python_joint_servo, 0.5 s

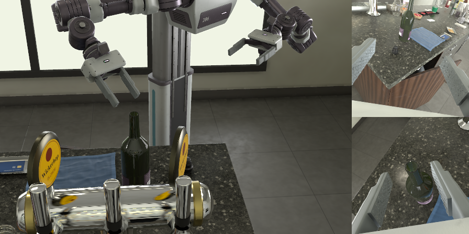R joints 104 110 -80 91 -60 12 -105, 408 -674 303, 82 0 -57, 0 -100 0, 60. L joints 46 18 -45 121 -52 -11 -112, 407 -167 275, 4 -98 -19, -100 -4 -3, 104. Torso joints 863. Camera 1294 -1376 938, -60 60 -52, 70 71 2
right.servo_j([1.818, 1.917, -1.398, 1.582, -1.056, 0.216, -1.828])
right.gripper.move(0.060)
left.servo_j([0.808, 0.311, -0.777, 2.121, -0.907, -0.195, -1.958])
left.gripper.move(0.104)
torso.move(0.863)

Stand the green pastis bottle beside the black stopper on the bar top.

right.servo_j([1.815, 1.870, -1.643, 1.555, -0.808, 0.205, -1.812])
right.gripper.move(0.042)
left.servo_j([0.809, 0.311, -0.777, 2.122, -0.907, -0.195, -1.956])
